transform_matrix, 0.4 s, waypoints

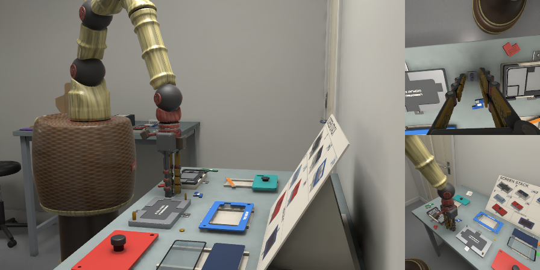R 427 -355 21, 0 0 -100, 14 99 0, 34. Camera 701 -1575 389, -14 98 -16, 99 14 -2
matrix: -0.990 0.144 0.001 0.427 0.144 0.990 0.000 -0.355 -0.001 0.000 -1.000 0.021; gripper: 0.034

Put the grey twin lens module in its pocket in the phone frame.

matrix: -0.990 0.144 0.003 0.428 0.144 0.990 -0.004 -0.354 -0.003 -0.004 -1.000 0.017; gripper: 0.019
